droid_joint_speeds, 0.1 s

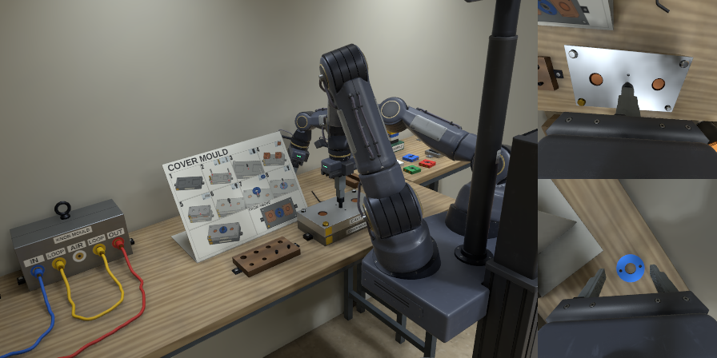R joints -14 80 20 29 -27 65 -37, 696 61 55, 17 30 -94, 87 -49 0, 80. L joints -31 27 -7 114 -20 50 38, 380 83 111, -1 0 -100, 0 -100 0, 0. Torso joints 526. Base. Camera -566 901 732, 78 -47 -41, -54 -84 -7

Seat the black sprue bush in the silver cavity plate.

[0.00, 0.01, 0.00, -0.03, 0.00, 0.02, -0.01, 0.27, 0.04, 0.14, -0.02, 0.04, -0.03, -0.18, 0.01, 1.00, -0.002, 0.000, 0.000, 0.00]
